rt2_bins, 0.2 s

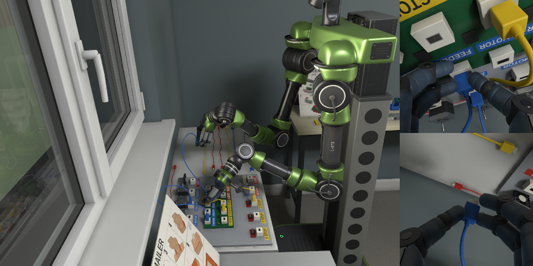R 563 -86 163, 50 -11 -86, -33 89 -30, 13, tips 0 -10 145, 12 23 147, -12 16 145. L 517 211 44, 53 1 -85, 38 89 25, 12, tips 0 10 144, 12 -22 146, -12 -16 144. Base. Camera 457 1300 877, 6 -90 -44, -100 -3 -8

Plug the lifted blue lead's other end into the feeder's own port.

0 128 128 128 128 128 128 254 128 128 128 128 128 128 128 128 128 127 128 129 128 128 128 255 128 128 128 128 128 128 128 128 128 128 128 128
